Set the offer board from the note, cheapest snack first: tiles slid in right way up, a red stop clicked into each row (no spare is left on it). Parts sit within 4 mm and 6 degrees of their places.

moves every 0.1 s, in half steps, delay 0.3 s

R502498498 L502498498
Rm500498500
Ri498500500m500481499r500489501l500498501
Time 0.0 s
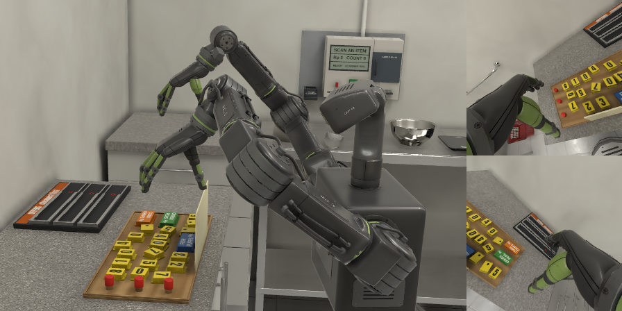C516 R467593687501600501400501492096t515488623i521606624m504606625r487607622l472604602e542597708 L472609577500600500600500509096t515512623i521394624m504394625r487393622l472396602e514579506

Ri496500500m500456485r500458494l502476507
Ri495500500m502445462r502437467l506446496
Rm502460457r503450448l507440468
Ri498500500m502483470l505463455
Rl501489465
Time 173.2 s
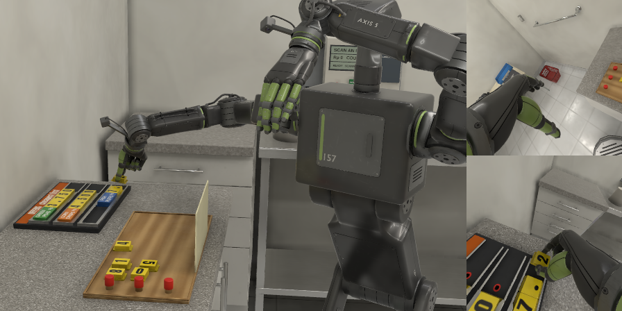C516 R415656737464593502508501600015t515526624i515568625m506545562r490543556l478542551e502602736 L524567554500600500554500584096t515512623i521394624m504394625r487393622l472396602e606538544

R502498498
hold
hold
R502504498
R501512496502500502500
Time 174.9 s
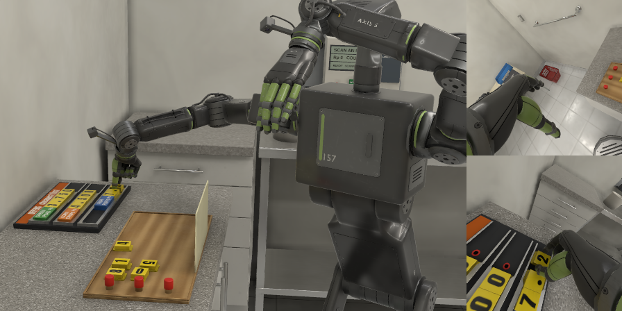C516 R413660727477597502508500600015t516527624i515568625m506545562r490543556l478542551e492600731 L524567554500600500554500584096t515512623i521394624m504394625r487393622l472396602e606538544

Rt500497500i501503500
Rt500496500i501505500
hold
Ri500502500
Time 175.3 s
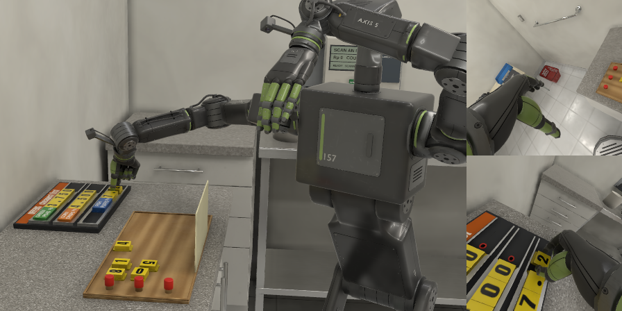C516 R413660724477597502508500600017t515525624i515570626m506545562r490543556l478542551e491601730 L524567554500600500554500584096t515512623i521394624m504394625r487393622l472396602e606538544

hold
hold
Re500510498
Re505530495
R502498500t500499500m500499505r500499502l500500502e509546492
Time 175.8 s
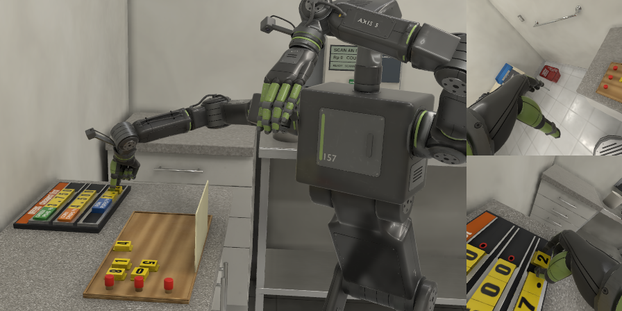C516 R413660724477597502508500600023t515522624i515574625m506545562r490543556l478542551e491601730 L524567554500600500554500584096t515512623i521394624m504394625r487393622l472396602e606538544

R504500499m500499506r500498506l500499504e508552488
Rm500500506r500498504l501497504e507554484
Rt500499500m500499505l501498504e507554481
Rm500499504r500500502e506554477
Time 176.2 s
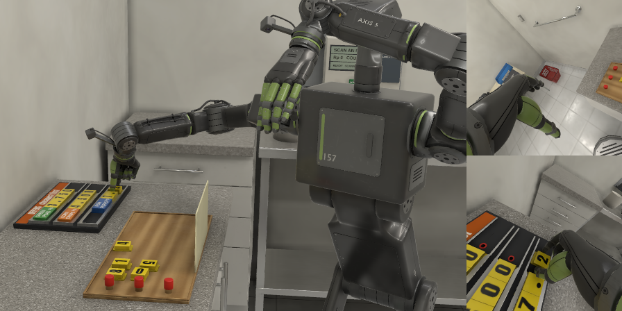C516 R413660724477597502508500600023t515522624i515574625m506545564r490543556l478542551e492607729 L524567554500600500554500584096t515512623i521394624m504394625r487393622l472396602e606538544

R502500500500500500500r500500503e504550475
Rr500500502l500500502e503550471
Rr500500502e502550467
R504498499500500500500e500548465
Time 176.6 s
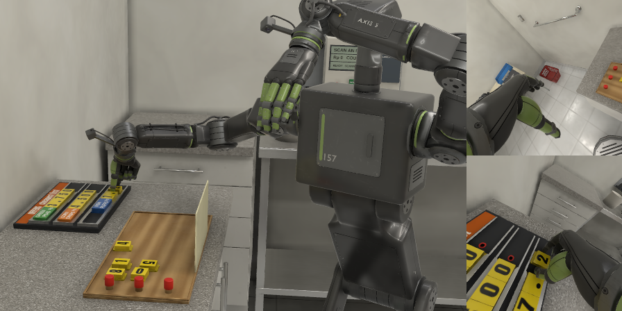C516 R413660724477597502508500600023t515521624i515574625m506544571r490541561l479539556e494619725 L524567554500600500554500584096t515512623i521394624m504394625r487393622l472396602e606538544

Rm500500501e499538470
Rr500499501
hold
hold
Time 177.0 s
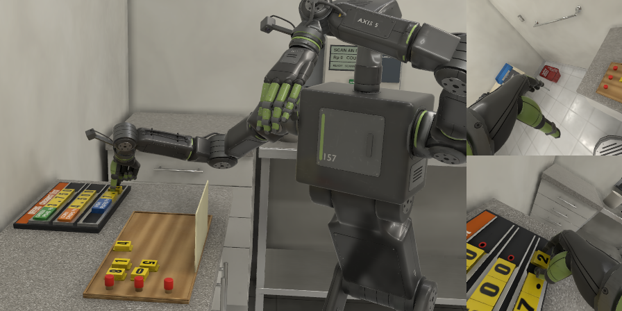C516 R413660724477597502508500600023t515521624i515574625m506543572r490541564l478539558e495630718 L524567554500600500554500584096t515512623i521394624m504394625r487393622l472396602e606538544

R502490500m500500501r500500501l501500501
R502482498t500497500i500502500e495488507
R503476493500494500500r500500501e499476518
R506472487500484500500e506474525
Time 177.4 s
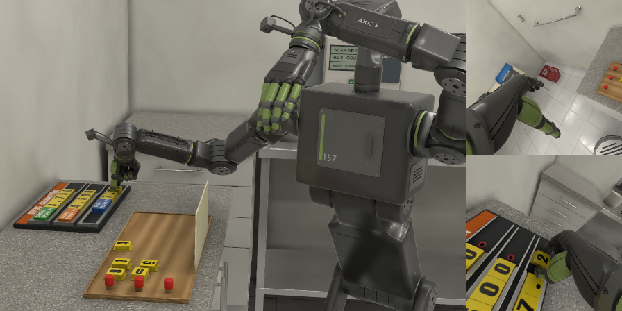C516 R413660724477597502508500600023t515521624i515574625m506543573r490540565l478539558e495632717 L524567554500600500554500584096t515512623i521394624m504394625r487393622l472396602e606538544

R513474469500466498500e519480527
R518478452502448498500e531472539
R522486437502432498500e541456552
R526494427499420496500m500500501
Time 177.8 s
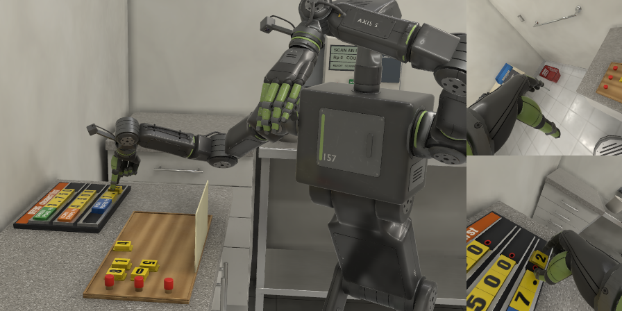C516 R414655721477597500498500600026t515518624i515576626m506543574r490540566l479539559e495628720 L524567554500600500554500584096t515512623i521394624m504394625r487393622l472396602e606538544

R527498422501414496500
R527498420502414498500
R526498418502414498500
R524498419504412497500e523458526
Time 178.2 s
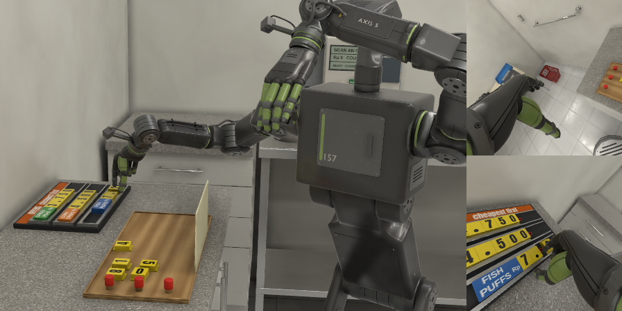C516 R419654706484598490447500585027t515518624i515576626m506543574r490540566l479539559e503621729 L524567554500600500554500584096t515512623i521394624m504394625r487393622l472396602e606538544

R524496419504412499500
R526496416502414500500
R526498416502414500500e491474508
R524498417502412502500e478474502
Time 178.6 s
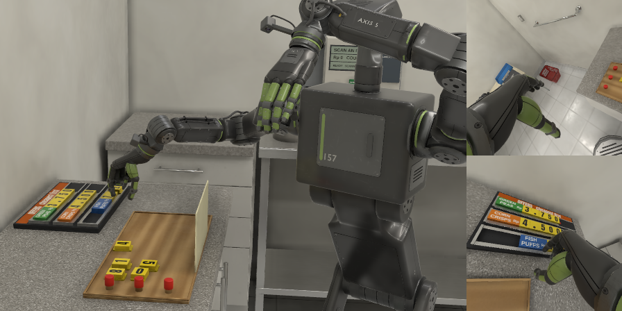C516 R425654690494599486409500541027t515518624i515576626m506543575r490540566l479539559e510615735 L524567554500600500554500584096t515512623i521394624m504394625r487393622l472396602e606538544

R524498417502412502500e465468498
R526496416502414502500e454472490
R526496416502414502500e444480481
R526498416503414504500e434482473
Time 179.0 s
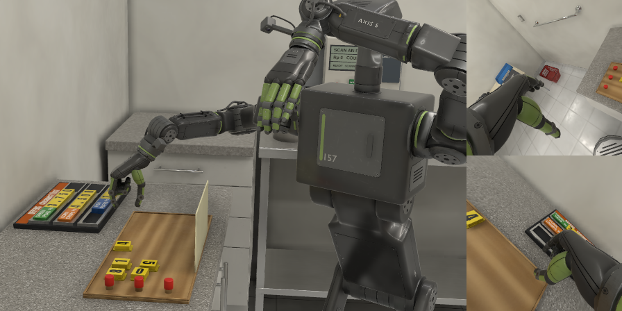C516 R432654670505599488405501468027t515518624i515576626m506543575r490540566l479539559e508607737 L524567554500600500554500584096t515512623i521394624m504394625r487393622l472396602e606538544

R526498416501414504500e429484466
R528498418501412504500e423488454
R528496418501412504500e417484443
R528496418501414504500e416472435
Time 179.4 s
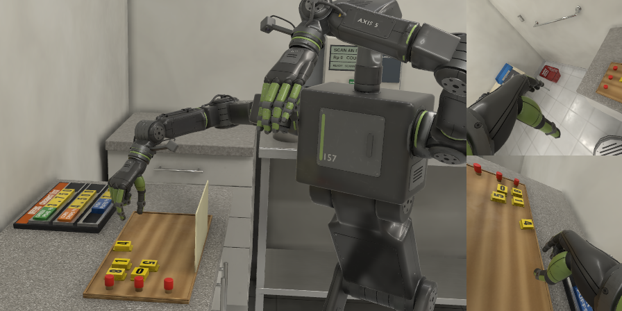C516 R437655654509599495438501422027t515518624i515576626m506543575r490540566l479539559e496602733 L524567554500600500554500584096t515512623i521394624m504394625r487393622l472396602e606538544

R529496420499414504500e411452420
R529496422499414504500e411436408
R529498422499414504500
R531498420496414503500
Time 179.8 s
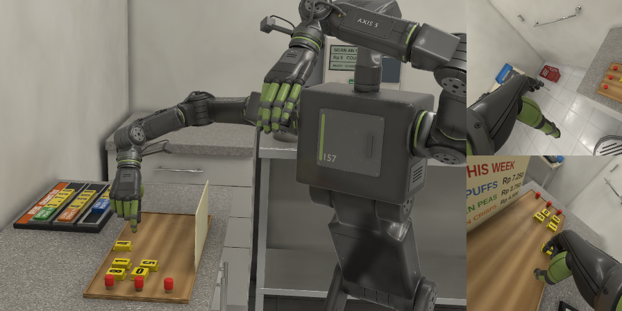C516 R443655636508600502499502400027t515518624i515576626m506543575r490540566l479539559e478597721 L524567554500600500554500584096t515512623i521394624m504394625r487393622l472396602e606538544

R531498420496414503500e442470374
R531498422496414503500e457482369
R529500424496416501500e468492363
R526500428496424501500e484492371
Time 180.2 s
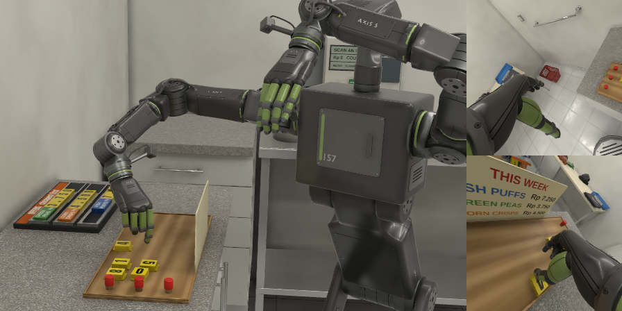C516 R449655617503600505567501426027t515518624i515576626m506543575r490540566l479539559e461584698 L524567554500600500554500584096t515512623i521394624m504394625r487393622l472396602e606538544

R523506445496440503500
R514506465496458503500
R509504482498476500500
R505506495
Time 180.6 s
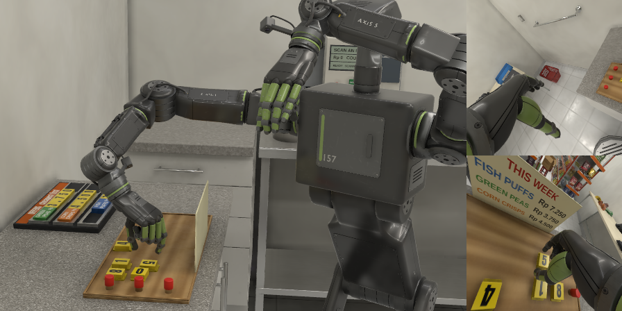C516 R455656600501600504597500477027t515518624i515576626m506543575r490540566l479539559e454581668 L524568554500600500554500584096t515512623i521394624m504394625r487393622l472396602e606538544

R502504500
R502502500
hold
hold
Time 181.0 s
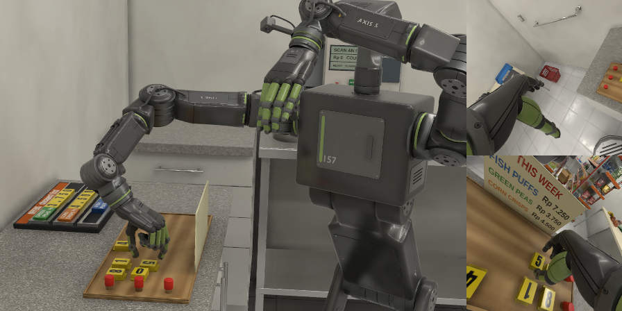C516 R456658597500600503600500493027t515518624i515576626m506543575r490540566l479539559e454582659 L524567554500600500554500584096t515512623i521394624m504394625r487393622l472396602e606538544

hold
hold
R504506501
R506516501
R504516501
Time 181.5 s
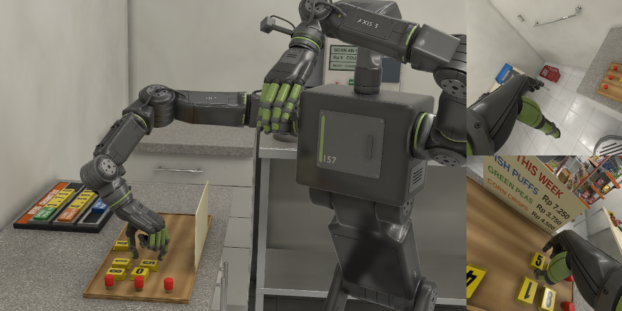C516 R456658596500600502600500492027t515518624i515576626m506543575r490540566l479539559e454583659 L524567554500600500554500584096t515512623i521394624m504394625r487393622l472396602e606538544

R502512500t500505500i500495500
R502508500
R504502501i500495500
Rt500504500i500495500
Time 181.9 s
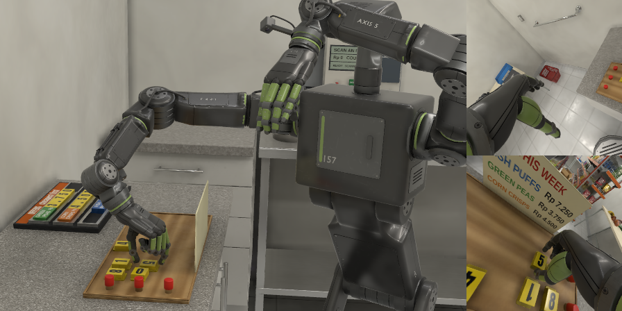C516 R457661597500600503600500492027t515518624i515576626m506543575r490540566l479539559e454584658 L524567554500600500554500584096t515512623i521394624m504394625r487393622l472396602e606538544

R502496502t500499500i500495500
R502492502t500505499i500494499m500500499
R502486500t501512498i501489497m500500497r500500497l500500498
R502478500t502519495i502485495
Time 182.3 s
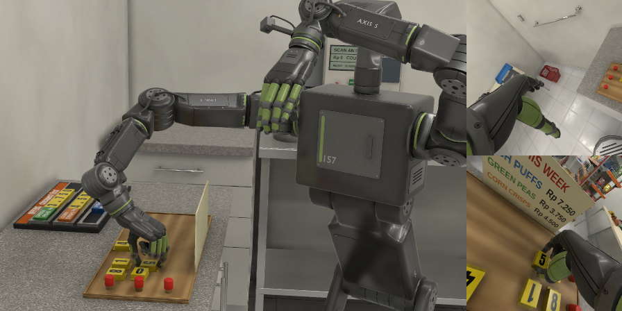C516 R457663597500600502600500492020t515522624i515571626m506543575r490540566l479539559e454585658 L524567554500600500554500584096t515512623i521394624m504394625r487393622l472396602e606538544

R503474504t501518496m500500497r500500497l501500497
R499472518500510500500t501518496i502483496m500500497r500500497
R494472536500522502500m500500497l501501498
R483476564500540502500m500500497r500500497l500500498e504490593
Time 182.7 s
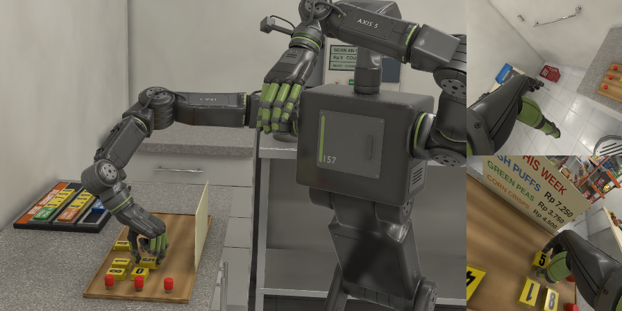C516 R457661596500600502600500492019t515522624i515569625m506543573r490540564l479539558e454584659 L524567554500600500554500584096t515512623i521394624m504394625r487393622l472396602e606538544

R477484589500558502500e513498624
R472492606501570504500i502482495m500500497r500501497l500500498e532510647
R471496615501574504500
R470496619502576502500m500500497r500501498l500501498
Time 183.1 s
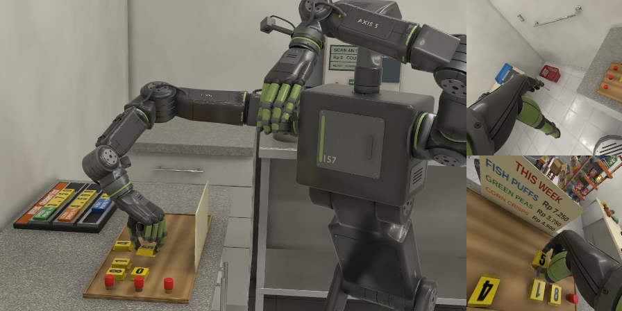C516 R454655604499600503597501475018t515524624i515569626m506543568r490540561l479540555e454582672 L524567554500600500554500584096t515512623i521394624m504394625r487393622l472396602e606538544

R470496617502578502500
R469498615504578501500m500501498r499501499
R468498617504578501500e591542594
R466498618504578501500m500501499r499501499l500501499
